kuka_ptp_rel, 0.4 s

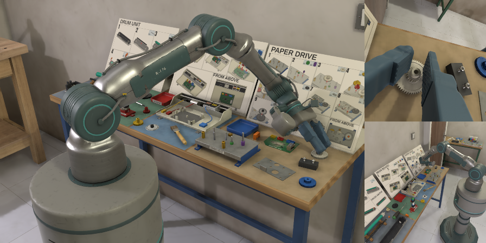R joints 38 66 71 -64 66 -59, 432 -578 34, -52 -64 -57, -83 54 15, 18. Torso joints 219. Base. Camera -778 -559 741, 83 31 -46, 33 -94 -6

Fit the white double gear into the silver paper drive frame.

PTP_REL {A1 -0.07, A2 0.59, A3 -0.81, A4 0.20, A5 0.25, A6 -0.30}
GRIP(10.2)
